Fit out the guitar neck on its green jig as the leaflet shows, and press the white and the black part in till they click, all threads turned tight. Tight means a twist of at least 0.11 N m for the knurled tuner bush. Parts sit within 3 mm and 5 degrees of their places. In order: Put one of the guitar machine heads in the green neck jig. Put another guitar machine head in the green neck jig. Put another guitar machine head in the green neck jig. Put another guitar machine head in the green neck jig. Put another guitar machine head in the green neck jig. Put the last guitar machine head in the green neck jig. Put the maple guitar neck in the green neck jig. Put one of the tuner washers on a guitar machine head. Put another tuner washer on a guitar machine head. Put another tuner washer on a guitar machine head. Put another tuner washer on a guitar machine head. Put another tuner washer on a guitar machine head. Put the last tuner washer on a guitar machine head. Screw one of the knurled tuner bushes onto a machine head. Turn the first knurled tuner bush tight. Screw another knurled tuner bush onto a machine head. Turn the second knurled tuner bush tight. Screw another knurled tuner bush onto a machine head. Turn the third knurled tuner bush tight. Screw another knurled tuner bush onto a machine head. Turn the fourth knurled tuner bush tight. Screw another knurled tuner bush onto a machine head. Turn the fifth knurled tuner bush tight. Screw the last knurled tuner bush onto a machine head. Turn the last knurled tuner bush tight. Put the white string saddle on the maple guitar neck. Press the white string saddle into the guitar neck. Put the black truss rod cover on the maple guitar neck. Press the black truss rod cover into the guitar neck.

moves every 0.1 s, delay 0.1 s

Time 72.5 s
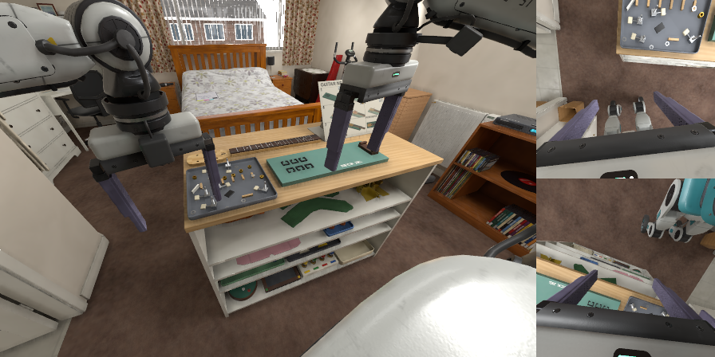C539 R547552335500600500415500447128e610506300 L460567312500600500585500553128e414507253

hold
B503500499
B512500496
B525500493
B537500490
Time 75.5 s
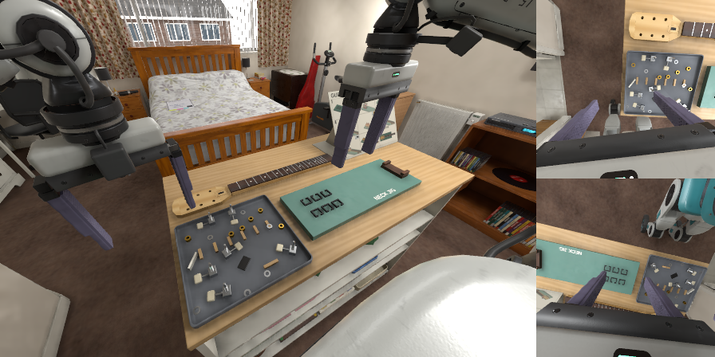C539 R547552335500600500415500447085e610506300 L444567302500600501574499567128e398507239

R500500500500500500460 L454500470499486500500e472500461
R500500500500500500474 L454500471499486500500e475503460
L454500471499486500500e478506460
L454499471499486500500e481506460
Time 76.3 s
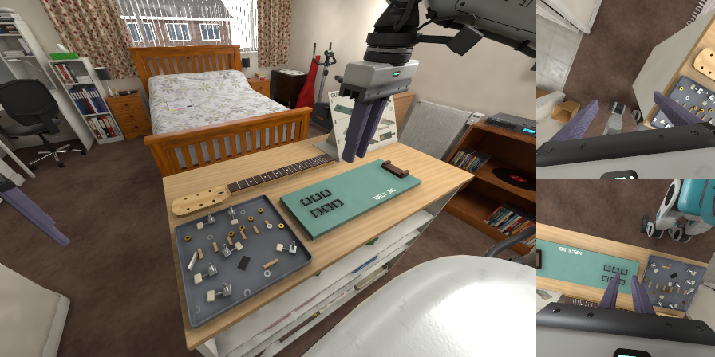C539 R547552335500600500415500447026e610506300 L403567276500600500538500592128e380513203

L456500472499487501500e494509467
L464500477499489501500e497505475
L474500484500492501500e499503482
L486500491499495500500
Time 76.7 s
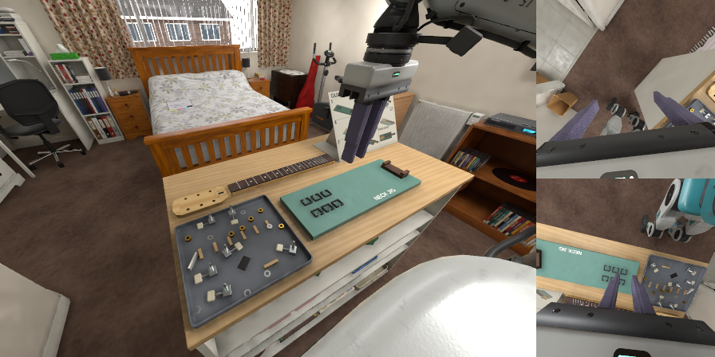C539 R547552335500600500415500447026e610506300 L386568266500600500521499598128e378516191

L495499497
L499500499
hold
hold
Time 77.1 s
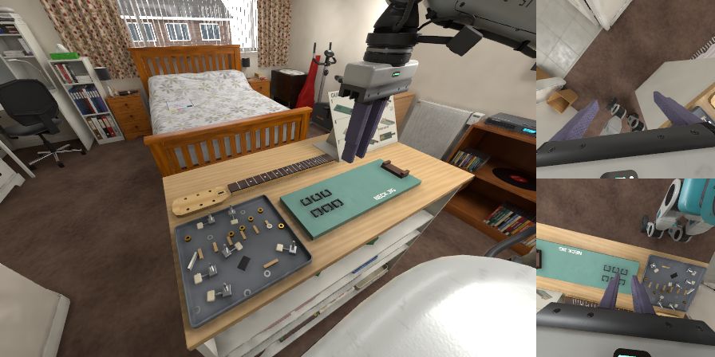C539 R547552335500600500415500447026e610506300 L384567264500600500518500598128e378516191

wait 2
R501501499500501500500
R503503499499502501500
R504506499497503503500e506509498
R505509498496505505500e508512497
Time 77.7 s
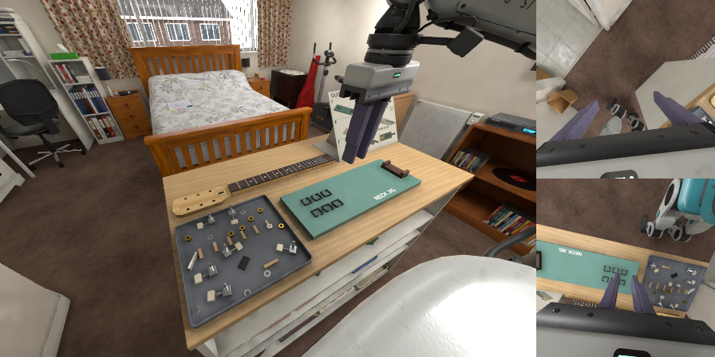C539 R548553335499600499414498448026e612508300 L384567264500600500518500598128e378516191

R505511496495506506500e510517497
R503514495493506507500e510520498
R501517494492506507500e510525499
R498519493491506508500e509530501
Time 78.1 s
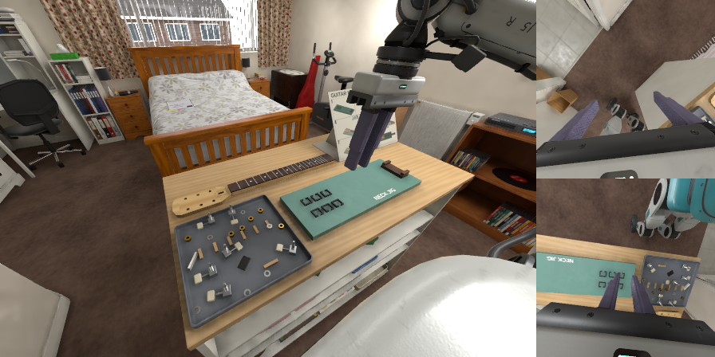C539 R550558333488599490411485457026e616517299 L384567264500600500518500598128e378516191

R494521491490505509500e507535503
R489522490489503510500e504535504
R483523490489502510500e500536508
R477523491490500509500e494539511 Le500500501
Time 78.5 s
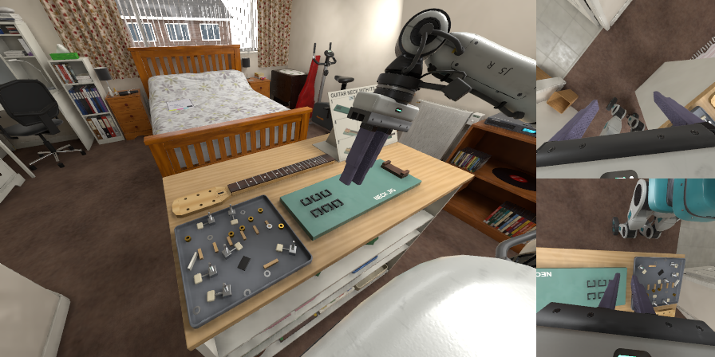C539 R546568329473593477412466466026e618533301 L384567264500600500518500598128e378516191

R472523491491498508500e488541515
R466522492493495508500e482538518
R461521492495492507500e476534521
R456519493497490505500e470529524
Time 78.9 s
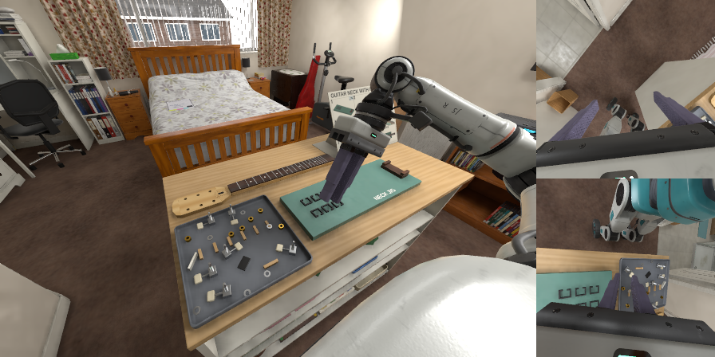C539 R533578326463586464419451467026e610550309 L384567264500600500518500598128e378516191

R453516493500489504500e464523526
R452514492503487503500e461516526
R452511490505486501500e457509526
R452508489507485500500e456501525
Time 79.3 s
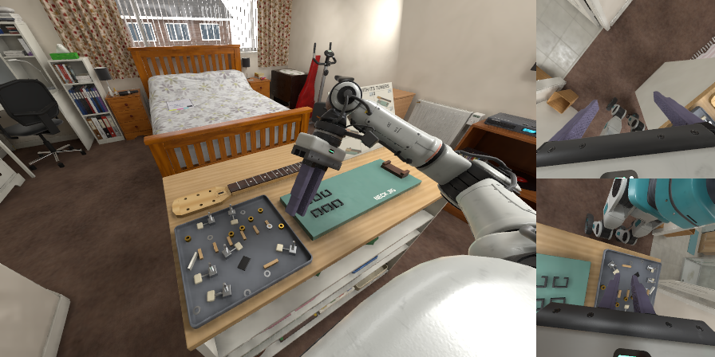C539 R512584322467584458429448452026e593558321 L384567264500600499518500598128e378516191

R455506488509485499500e454495523
R459505488510485497500e455491520
R463504488512486497500e456484517
R467503490513486497500e459481513
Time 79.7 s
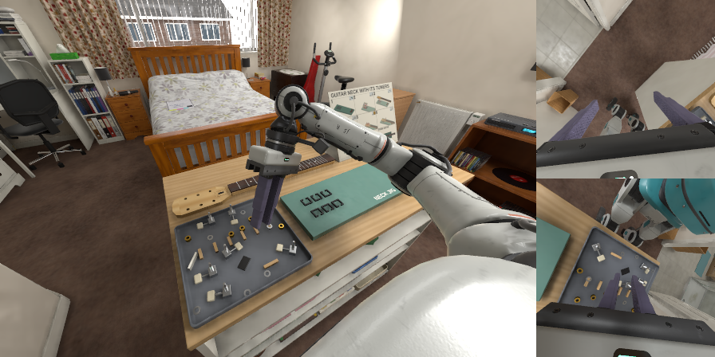C539 R493587317480591463441459431026e572554330 L384567264500600499518500598128e378516191

R472502492514487496500e461479510
R476501495514489496500e464477507
R480501497513490496500e468477504
R484500499512491496500e473478502
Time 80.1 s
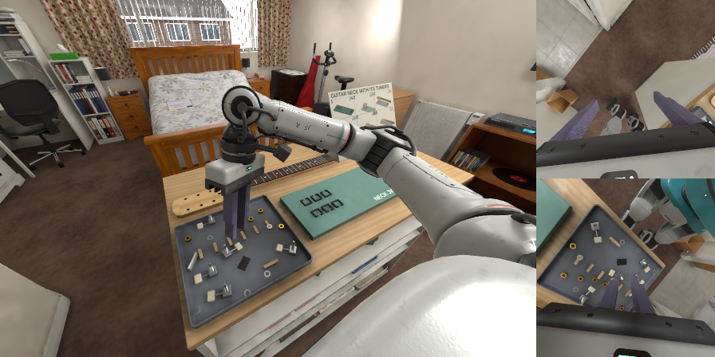C539 R481588314492598480454479414026e556544334 L384568264500600499518500598128e378516191

R488500500511493497500e479479501
R490500501510495498500e484483500
R493499502508496498500e487487499
R495498501505497498500e490490499
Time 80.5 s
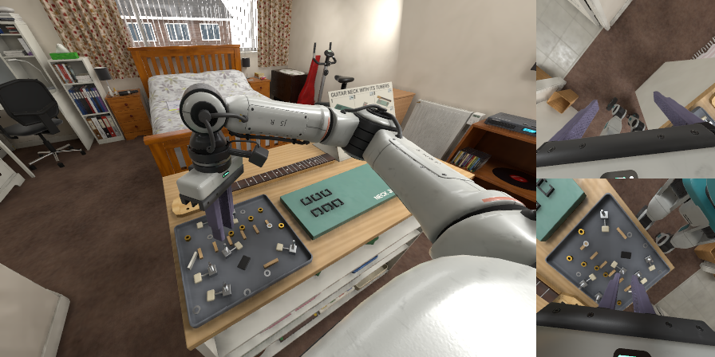C539 R476588314498600496462496408026e548536334 L384567264500600500518500598128e378516191

R497500501503498499500e493495499 L500501500
hold
hold
hold
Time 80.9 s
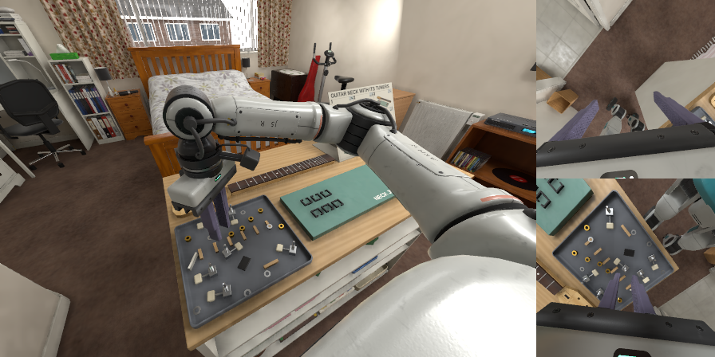C539 R475588315500600500464500407026e546535333 L384568264500600500518500598128e378516191

hold
R500506500
R501514500
R501523499
R500528499
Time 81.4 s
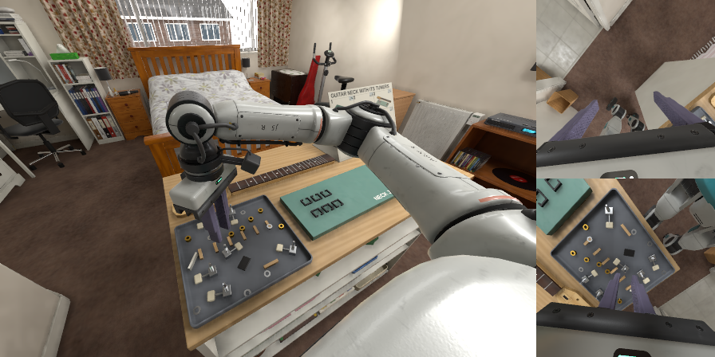C539 R475592315500600500464500407026e547538334 L384568264500600500518500598128e378516191

R500520500
R500509500
hold
hold
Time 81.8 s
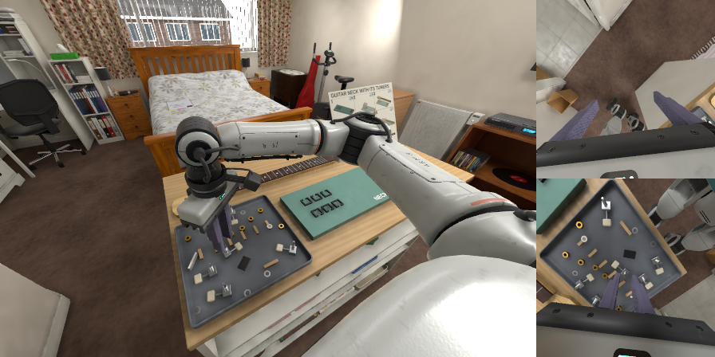C539 R475599315500600500464500407026e547541334 L384568264500600500518500598128e378516191

hold
R500504501
R500509501
R500517501
R500522501
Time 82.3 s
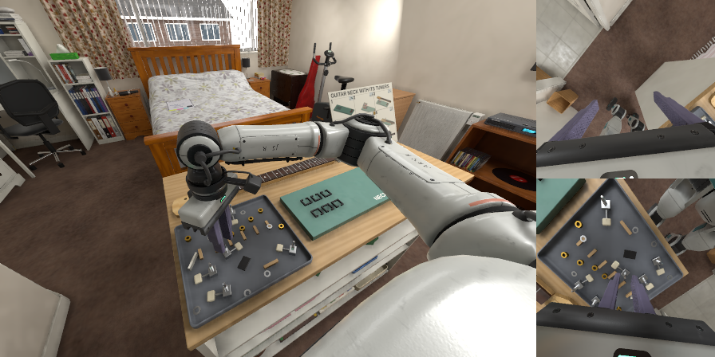C539 R475602315500600500464500407026e547543333 L384568264500600500518500598128e378516191

R500519500
R500512500500501500474
R500506500
R500503500
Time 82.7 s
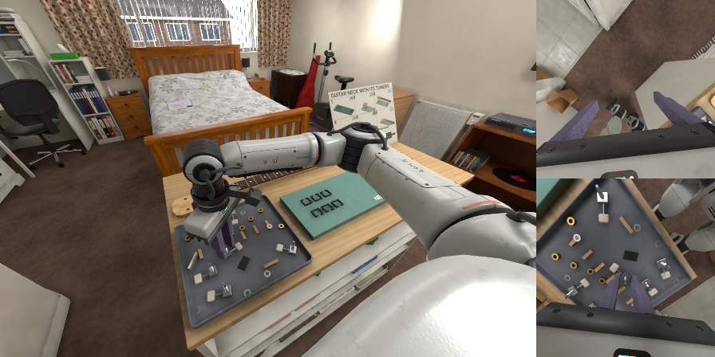C539 R475609315500600500464500407026e548546333 L384568264500600500518500598128e378516191

hold
hold
hold
hold
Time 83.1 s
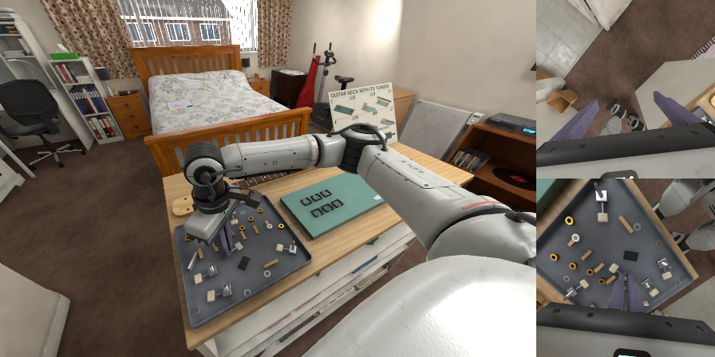C539 R475609315500600500463500407006e548546333 L384568264500600500518500598128e378516191

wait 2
R500493500
R500484500
R501471500
R503464501500502500500
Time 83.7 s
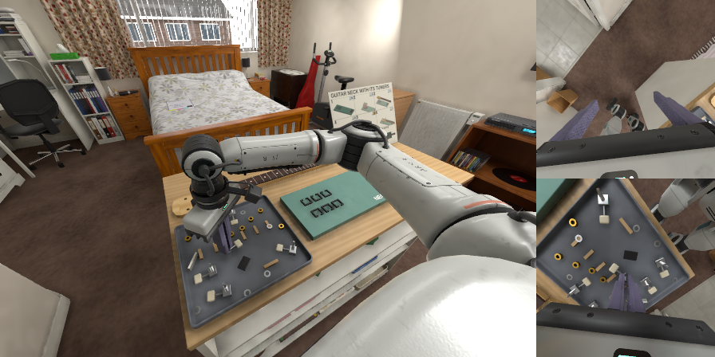C539 R475603315500600500463500407006e548543333 L384568264500600500518500598128e378516191

R514472507500508499500
R526486513500515498500
R538495520500523498500
R547498524500529497500
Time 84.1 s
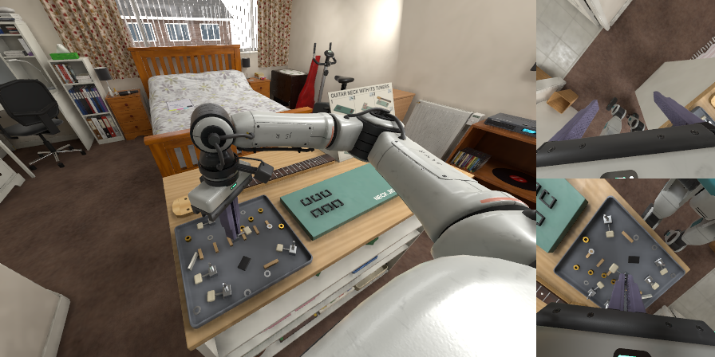C539 R485594320501600500444501417006e557539334 L384568264500600500518500598128e378516191

R550500525499531497500
R551500525500530497500e548496492
R551500525501530497500
R550500525501531496500
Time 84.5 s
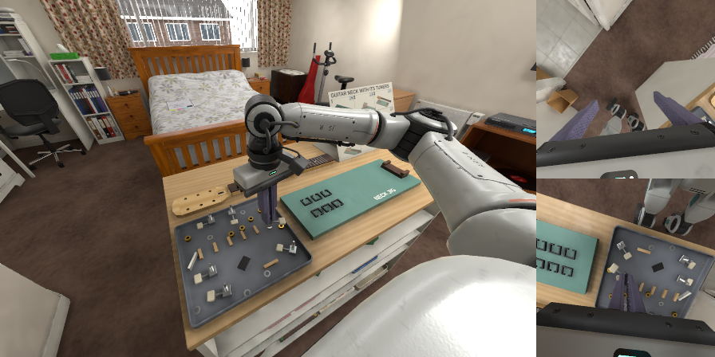C539 R508594331505600499413503451006e579538330 L384567264500600500518500598128e378516191

R550500525501531496500
R550500525502530497500
R550500525502530497500
R550500525502531496500
